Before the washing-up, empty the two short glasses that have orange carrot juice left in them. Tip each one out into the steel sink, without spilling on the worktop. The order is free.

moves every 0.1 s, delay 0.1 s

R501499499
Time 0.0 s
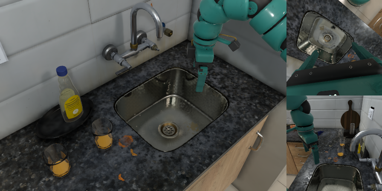C545 R545640415500600500493500400110e589582383

R498498498502497500500
R494497497504492500500
R489496495507486500500
R484495494511480500500e497510495
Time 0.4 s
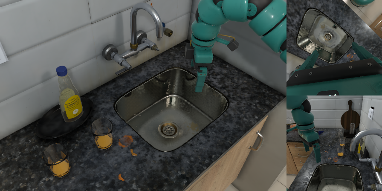C545 R543640415500600504501504400110e589583383

R479494492514475500500e495513493
R476491491515472500500
R474489490515471500500
R474490489516471500500
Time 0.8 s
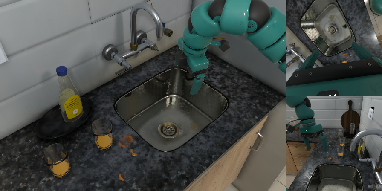C545 R534637412495597523538523410110e587586379

R474490488517471500500
R474489488517471500500
R474488487517471499500
R474488487517472499500
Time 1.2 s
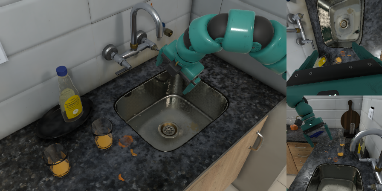C545 R522633407481589542571542443110e587588373

R474488485517472498500
R473486484518472498500e494528485
R474485483519473498500e494529485
R472482484520472498500e497519487
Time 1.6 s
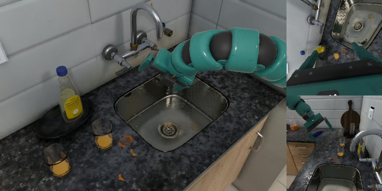C545 R511629401465578552587548487110e587592368

R473483482520473497500e499511489
R475485482520474496500e500509491
R476486482520474496500e501510492
R476485481521475497500e501509493
